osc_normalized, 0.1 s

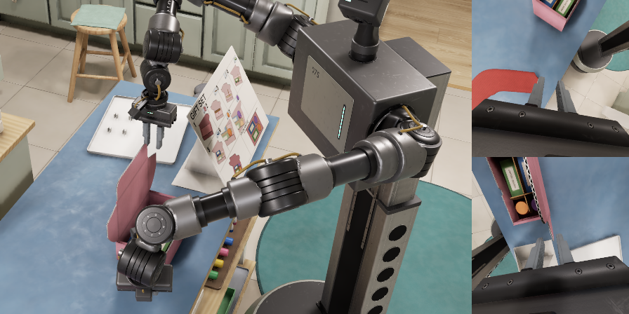R 517 -241 221, 5 5 -100, 74 -67 0, 24. L 692 223 203, -18 -40 -90, -92 40 1, 24. Base. Camera 999 1156 1365, -36 -69 -62, -91 42 7

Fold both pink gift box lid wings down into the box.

[0.002, 0.007, 0.002, 0.000, 0.000, 0.000, 0.56, 0.004, -0.020, -0.003, 0.000, 0.000, 0.000, 0.57, 0.000, 0.000, -0.010]
